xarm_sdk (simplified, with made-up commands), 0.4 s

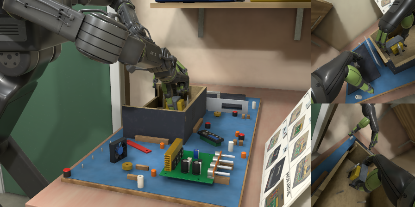R 451 87 60, 16 20 -97, 23 95 23, 61, tips 14 9 125, 24 84 125, 6 85 125, -10 43 56, -22 41 51. L 420 239 89, 17 -4 -98, -97 17 -18, 96, tips 15 12 123, 21 -106 124, 4 -106 125, -13 -107 122, -28 -104 102. Base. Camera 517 -1015 390, -11 95 -29, 99 12 -1
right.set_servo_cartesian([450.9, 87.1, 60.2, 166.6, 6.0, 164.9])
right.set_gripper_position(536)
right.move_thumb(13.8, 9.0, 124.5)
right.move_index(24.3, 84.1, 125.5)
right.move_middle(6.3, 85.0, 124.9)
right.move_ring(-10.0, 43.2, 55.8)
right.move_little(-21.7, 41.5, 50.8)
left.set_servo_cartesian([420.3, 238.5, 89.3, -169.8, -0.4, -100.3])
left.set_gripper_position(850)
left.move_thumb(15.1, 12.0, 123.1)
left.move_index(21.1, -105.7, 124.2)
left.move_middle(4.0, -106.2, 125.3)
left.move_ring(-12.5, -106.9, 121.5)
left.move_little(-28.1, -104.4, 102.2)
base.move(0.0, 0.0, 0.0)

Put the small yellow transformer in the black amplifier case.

right.set_servo_cartesian([451.2, 85.7, 61.2, 166.7, 4.8, 166.4])
right.set_gripper_position(406)
right.move_thumb(17.7, 39.9, 119.5)
right.move_index(23.2, 69.9, 124.3)
right.move_middle(5.7, 70.8, 122.4)
right.move_ring(-10.3, 42.6, 56.1)
right.move_little(-21.3, 41.5, 50.8)
left.set_servo_cartesian([420.2, 238.5, 89.2, -169.8, -0.4, -100.3])
